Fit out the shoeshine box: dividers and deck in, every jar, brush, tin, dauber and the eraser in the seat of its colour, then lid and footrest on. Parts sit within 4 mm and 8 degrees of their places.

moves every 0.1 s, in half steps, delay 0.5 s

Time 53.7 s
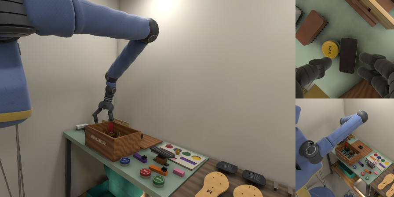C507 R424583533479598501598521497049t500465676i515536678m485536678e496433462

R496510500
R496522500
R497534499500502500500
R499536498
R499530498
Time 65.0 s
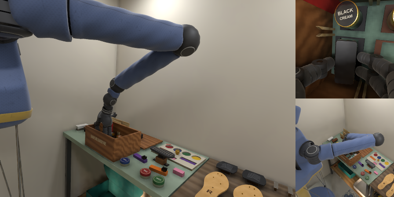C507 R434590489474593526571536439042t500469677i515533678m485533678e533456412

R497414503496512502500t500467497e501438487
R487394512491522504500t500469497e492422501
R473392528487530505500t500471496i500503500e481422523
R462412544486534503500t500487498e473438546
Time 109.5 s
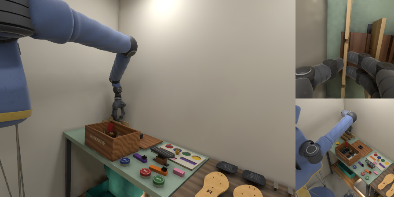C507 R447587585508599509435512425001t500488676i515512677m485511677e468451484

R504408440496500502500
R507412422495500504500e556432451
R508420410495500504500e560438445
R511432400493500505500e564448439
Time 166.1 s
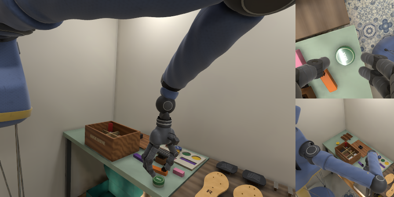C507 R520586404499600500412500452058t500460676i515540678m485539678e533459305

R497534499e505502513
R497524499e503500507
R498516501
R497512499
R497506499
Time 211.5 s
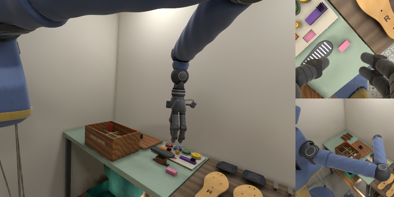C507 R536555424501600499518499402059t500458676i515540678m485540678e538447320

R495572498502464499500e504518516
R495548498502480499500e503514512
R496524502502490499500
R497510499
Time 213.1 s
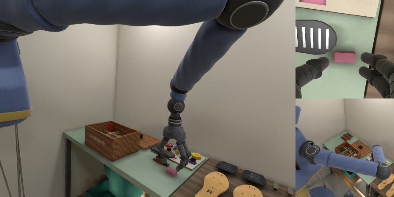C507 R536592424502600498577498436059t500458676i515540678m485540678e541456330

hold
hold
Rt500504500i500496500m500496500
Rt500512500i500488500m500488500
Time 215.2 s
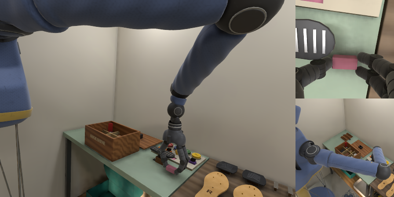C507 R536592424502600499576497436044t500466676i515533678m485533678e540456329

R511488575498502501500e514484583
R516510597500504500500e516486602
R517522610
R515528606500504500500
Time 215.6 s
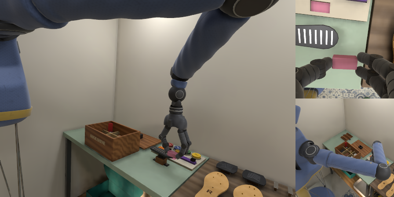C507 R537574426502600499576498435044t500466676i515533678m485533678e540450327

R511534584
R507540558501502497500
R501554530
R499564507
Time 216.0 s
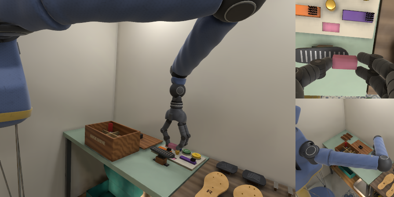C507 R541575445502600498574498433044t500466676i515533678m485533678e543447347

R497556499
R499536498502502499500
R497516499
R497500499502500499500e500498500
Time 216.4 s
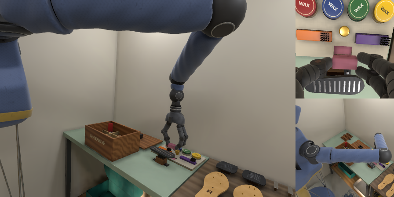C507 R543583458502600497573497432044t500466676i515533678m485533678e543450361

Re501496497
hold
R497498499
hold
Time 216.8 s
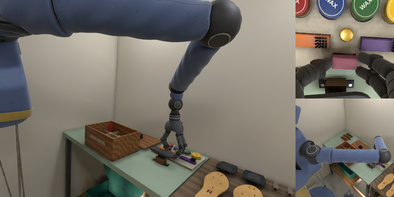C507 R543594459502600498573497431044t500466676i515533678m485533678e544456365

hold
R497498499
R497502499
R497504499
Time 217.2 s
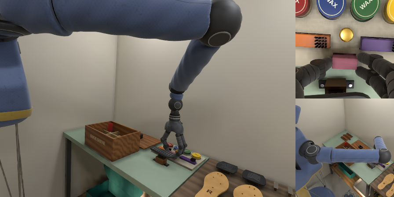C507 R543594459502600498573497432044t500466676i515533678m485533678e544455365

R498502501
R498502501
R496506500
R496506500
hold
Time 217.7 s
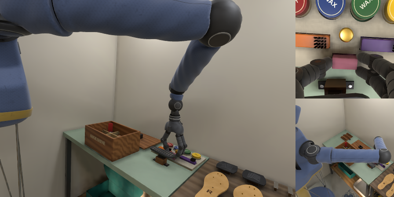C507 R543594459502600498573497432044t500466676i515533678m485533678e544456365

R497496499
hold
hold
hold
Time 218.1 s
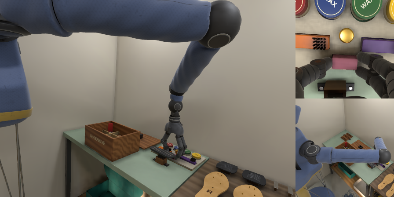C507 R543596459502600498573497432044t500466676i515533678m485533678e544457366

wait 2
Rt500507499
Rt500503499i500497499m500497499
Rt500499500i500501500m500501500
Rt500498500i500502500m500502500
Rt500498500i500503500m500503500
Rt500498500i500503500m500503500
Rt500498500
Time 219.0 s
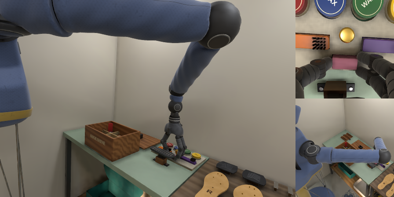C507 R543596459502600498573497432044t500466676i515533678m485533678e544457366

hold
hold
R497488499
R497476499
R498466501501512502500
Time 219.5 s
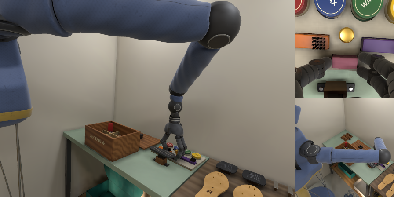C507 R543596459502600498573497432050t500463676i515536678m485536678e544457366

R500460504501530502500
R505460507502552499500
R508468508502568499500t500501500i500498500m500498500
R509476511502576499500t500510500i500490500m500490500
R510482513500578500500t500512500i500488500m500488500e501506508
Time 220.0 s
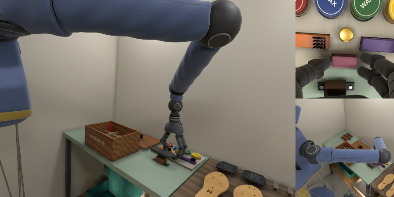C507 R543594459502600498573497432052t500462676i515537678m485537678e544456365

R511486517500578500500t500501500i500499500m500499500e500508515
R513488516502578499500t500503499i500497499m500497499
R513490516502578499500t500504500i500496500m500496500
R516490517502578499500t500505499i500496499m500496499e501510513
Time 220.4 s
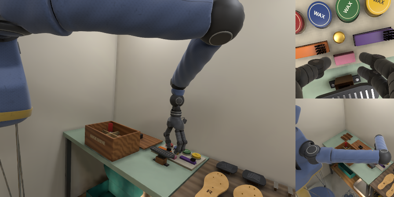C507 R544587460501600499545499411052t500462676i515537678m485537678e544455363

R514492518500570500500t500505499i500495499m500495499
R514492518500562500500t500499500i500501500m500501500
R512494514500544500500t500501500i500499500m500499500
R510496513500526500500t500504499i500497499m500497499
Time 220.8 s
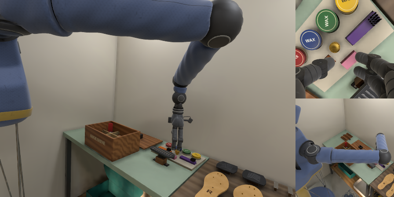C507 R547584463500600499489499401038t500469676i515530678m485529678e544457364

R506496508502512499500t500507498i500494499m500494499
R500496504t500498501i500502501m500502501
Rt500500501i500500501m500500501
Rt500496502i500502501m500503501
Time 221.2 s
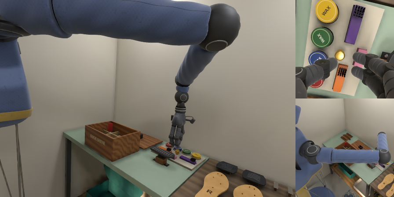C507 R551583468500600500438500422028t500474676i515525677m485525677e543459367

hold
R497502499
R497510499
R496522502
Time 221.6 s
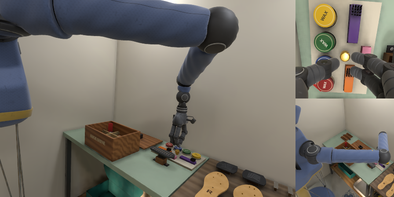C507 R553583469500600500432500427023t500477675i515523677m485523677e543460368

R496534502500502500500
R496536500
R496528500
R496518502
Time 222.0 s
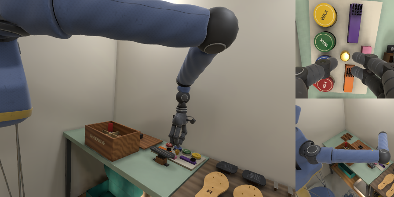C507 R553585469500600501432500427027t500475677i515523678m485524678e543460368

R497514499499500498500
R497508499
hold
hold
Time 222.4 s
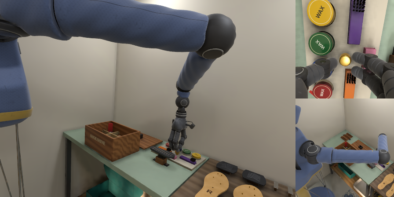C507 R552592470499600500431500428027t500475677i515523678m485524678e543464370

Rt500505500i500496500m500496500
hold
Rt500505500i500496500m500496500
Rt500499500i500496500m500496500
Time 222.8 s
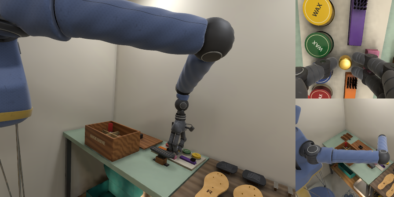C507 R552595470500600500431500428027t500475677i515523678m485524678e543465371

R497496499t500499500i500496500m500496500
Ri500501500m500496500
Rm500496500
Ri500502500m500495500
Rt500505498i500496499m500497499
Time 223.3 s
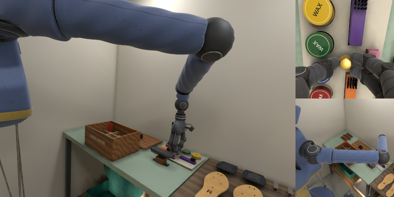C507 R552594470500600500431500428019t500479677i515520678m485521678e543465370

Rt500511496i500491497m500494497
Rt500512496i500491497m500494497
Rt500512496i500491497m500493497
Rt500513495i500489497m500491497
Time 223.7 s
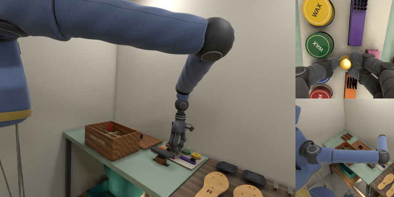C507 R552594470500600500431500428018t500477677i515520678m485517678e543465370

Rt500515494i500488496m500489496
hold
Rt500516494i500487496
hold
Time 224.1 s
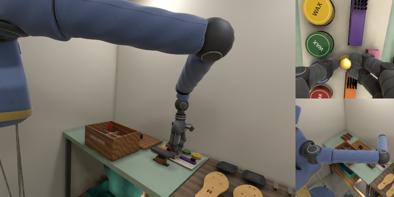C507 R552595470500600500431500428014t500480676i515518677m485515677e543465370

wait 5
R497484499
R497470499e500488496
R496444502t500516493i500486494m500489496e501474497
R494420500t500518492i500483493m500487495e503466490
R492404501t500521491i500481492m500486494e504460488
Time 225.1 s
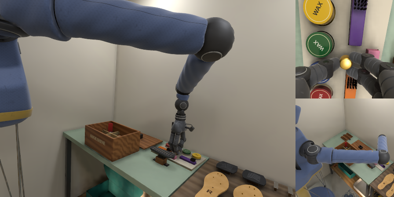C507 R552594470500600500431500428013t500481676i515517678m485514677e543465371

R486406497t500522490m500486494
R478402505500498500500t500523490i500480492m500485494
R467412503i500479491e498462496
R455418506e496440506
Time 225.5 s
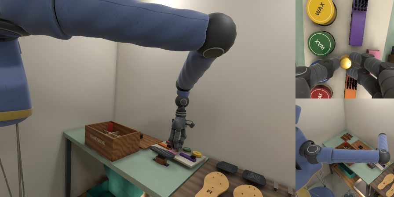C507 R552585470500600500431500428012t500481676i515517678m485513677e543460369

R442426506e493418514
R430436507e489414522
R418452506e491440519
R414466505e494472518
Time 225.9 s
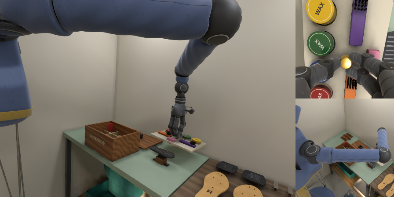C507 R549569470500600500432500427011t500481676i515518678m485513677e544454366

R412476506500498500500e497490519
R411484509e496494528
R406490508e492478534
R406496508e490470539
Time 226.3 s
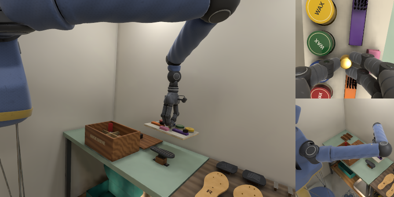C507 R534554471501600500432501427011t500481676i515517678m485512677e542435368

R406498508e491480541
R408500508e494498539
R408504508501498502500e493504542
R410508507e492504544
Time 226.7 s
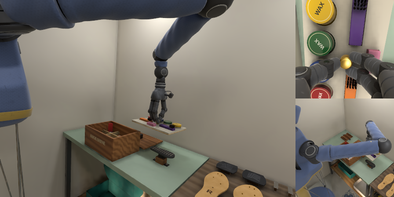C507 R518552472501600500432501426011t500481676i515517678m485512677e541433371

R410508507e489506552
R408508508e490512554
R408510508500498500500e486508560
R408512508
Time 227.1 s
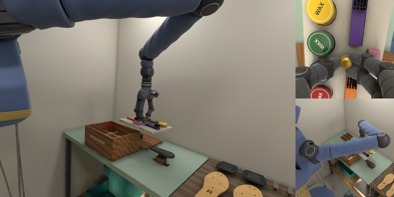C507 R499553474501600500432501426011t500481676i515517678m485512677e539429381

R410512507
R414512505
R422512506
R440506505m500487495e485508543
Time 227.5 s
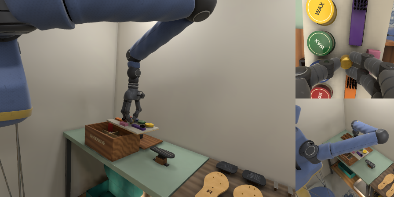C507 R478556476501600500433501425011t500481676i515517678m485512677e536429396

R460502503e491504525
R480498499e497504508
Re501506497
hold
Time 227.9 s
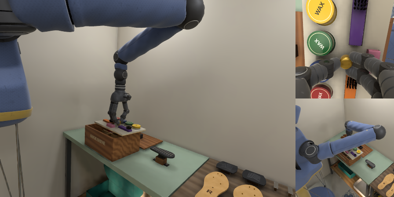C507 R462559477501600500433500425011t500481676i515517678m485512677e533431407

Ri500478490
R496494502
R493494505
R492496508501500497500
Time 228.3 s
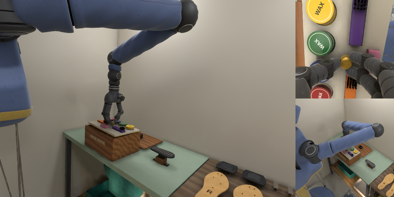C507 R455561477501600500434500425011t500481676i515518678m485513677e530432415

R491496510
R491496510501500497500
R491494510501500497500
R490494508503498497500
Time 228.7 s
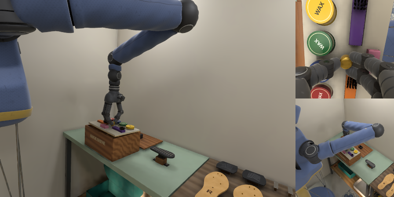C507 R455561478500600500434500425011t500481676i515517678m485513677e530432415

R489494509
R490496508501500497500
R492498508
R493500505501500497500
